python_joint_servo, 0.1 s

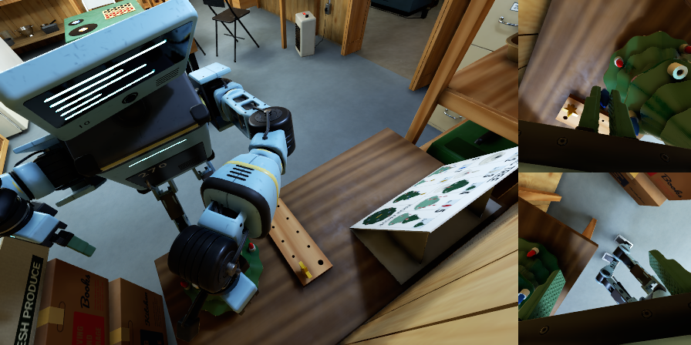R joints 157 60 -87 129 -54 104 -62, 333 -252 278, -1 -1 -100, -70 -71 1, 110. L joints 134 5 -88 59 99 -100 -17, 597 22 210, 0 0 -100, -95 -32 0, 12. Torso joints 352. Base. Camera 746 67 727, -58 22 -78, 51 85 -13
right.servo_j([2.733, 1.051, -1.526, 2.252, -0.944, 1.821, -1.077])
right.gripper.move(0.110)
left.servo_j([2.342, 0.088, -1.527, 1.022, 1.736, -1.744, -0.290])
left.gripper.move(0.012)
torso.move(0.352)
base.move(0.000, 0.000, 0.000)

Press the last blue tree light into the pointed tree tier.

right.servo_j([2.734, 1.050, -1.525, 2.252, -0.943, 1.821, -1.076])
left.servo_j([2.374, 0.037, -1.505, 1.074, 1.770, -1.760, 0.012])
left.gripper.move(0.000)
